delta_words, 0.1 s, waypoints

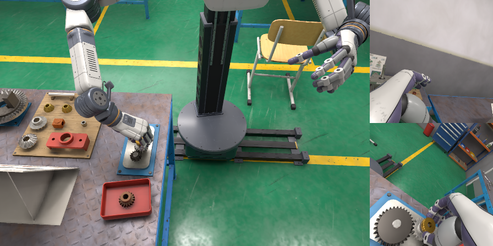R -153 709 494, -1 100 1, 100 1 -5, 23, tips 14 28 124, 22 67 126, 4 65 125, -12 61 121, -27 63 109. L 267 363 447, -87 44 -23, -6 36 93, 96, tips 15 12 123, 21 -106 124, 4 -106 125, -13 -107 122, -28 -104 102. Base. Camera 1547, 0 78 63, 100 0 0

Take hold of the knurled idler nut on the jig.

R right 1 tipnear 1 cw 33 close 14t504526491i499483495m500493497r500500500l500501500 L right 0 B500500500
